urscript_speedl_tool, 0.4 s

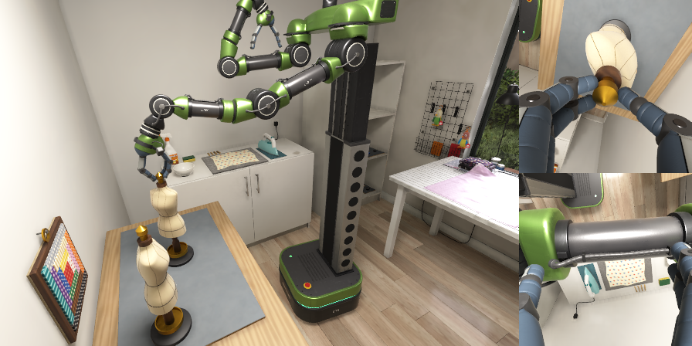R 36 -27 1450, 0 100 0, -96 0 -29, 126, tips 0 -75 146, 12 74 147, -12 74 147. L -368 370 794, 2 99 10, -77 8 -63, 20, tips 0 21 146, 12 -16 146, -12 -16 146. Base. Camera 1599, -2 43 90, 100 5 0

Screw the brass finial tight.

speedl(in_tool([0.000, 0.001, 0.000, 0.00, 0.00, 0.00]), a=5) # right
rq_move(0) # right
set_thumb([0.000, 0.000, 0.000]) # right
set_index([0.000, 0.000, 0.000]) # right
set_middle([0.000, 0.000, 0.000]) # right
speedl(in_tool([0.006, -0.003, 0.001, 0.01, -0.56, -1.94]), a=5) # left
rq_move(192) # left
set_thumb([0.000, 0.010, -0.002]) # left
set_index([0.000, -0.013, 0.002]) # left
set_middle([0.000, -0.013, 0.002]) # left
set_base([0.000, 0.000, 0.000])
